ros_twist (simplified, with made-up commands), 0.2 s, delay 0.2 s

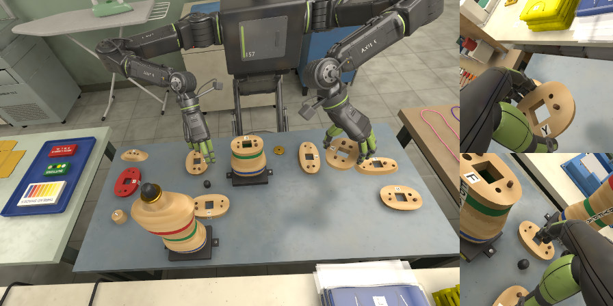R 419 -224 144, 0 -1 -100, 97 26 -1, 96, tips 16 -13 123, 24 106 124, 6 107 125, -10 40 66, -21 39 60. L 536 167 221, 0 1 -100, -63 -78 0, 73, tips 16 -5 125, 21 -93 126, 3 -93 125, -12 -90 122, -27 -91 108. Base. Camera 917 -83 738, -62 -8 -78, 1 99 -11

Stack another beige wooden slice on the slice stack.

right_twist: {linear: {x: 0.000, y: 0.000, z: 0.000}, angular: {x: 0.00, y: 0.00, z: 0.00}}
right_gripper: {position: 0.096}
right_thumb: {thumb_x: 0.000, thumb_y: 0.000, thumb_z: 0.000}
right_index: {index_x: 0.000, index_y: 0.000, index_z: 0.000}
right_middle: {middle_x: 0.000, middle_y: 0.000, middle_z: 0.000}
right_ring: {ring_x: 0.000, ring_y: 0.000, ring_z: 0.000}
right_little: {little_x: 0.000, little_y: 0.000, little_z: 0.000}
left_twist: {linear: {x: -0.080, y: -0.210, z: 0.021}, angular: {x: 0.01, y: 0.01, z: -0.98}}
left_gripper: {position: 0.058}
left_thumb: {thumb_x: -0.006, thumb_y: -0.004, thumb_z: -0.005}
left_index: {index_x: 0.000, index_y: 0.000, index_z: 0.000}
left_middle: {middle_x: 0.000, middle_y: 0.000, middle_z: 0.000}
left_ring: {ring_x: 0.000, ring_y: 0.000, ring_z: 0.000}
left_little: {little_x: 0.000, little_y: 0.000, little_z: 0.000}
cmd_vel: {linear: {x: 0.000, y: 0.000}, angular: {z: 0.00}}
